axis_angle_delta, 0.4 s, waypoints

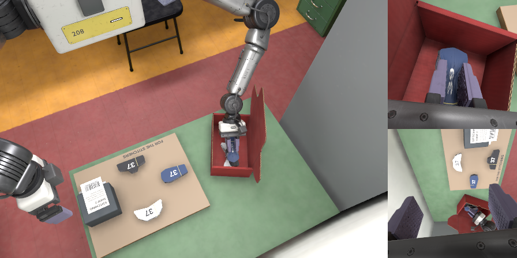R 569 -240 501, 5 6 -100, -100 -6 -6, 94. L 506 293 92, 70 -27 -66, -36 -93 0, 18. Base. Camera 840 -42 1108, -41 21 -89, 44 90 0

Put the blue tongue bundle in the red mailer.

right position: 0.0 0.0 0.0
left position: 0.4 -0.1 -2.6; rotation: -0.08 0.84 0.54 0.1; gripper: 1.5
